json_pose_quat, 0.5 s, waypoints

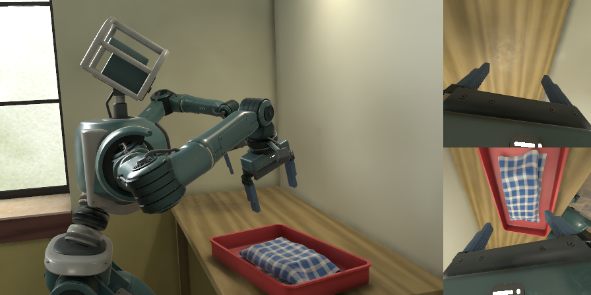R 361 -329 196, 25 24 -94, -88 -35 -33, 110. L 459 261 161, 27 0 -96, 95 -18 27, 110. Base. Camera 17 -1373 460, 21 97 -13, 98 -22 -5
{"right": {"position": [0.361, -0.329, 0.196], "rotation": [0.174, -0.821, 0.543, -0.037], "gripper": 0.110}, "left": {"position": [0.459, 0.261, 0.161], "rotation": [0.089, 0.761, 0.634, 0.104], "gripper": 0.110}, "base": [0.000, 0.000, 0.000]}

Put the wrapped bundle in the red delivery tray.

{"done": true}
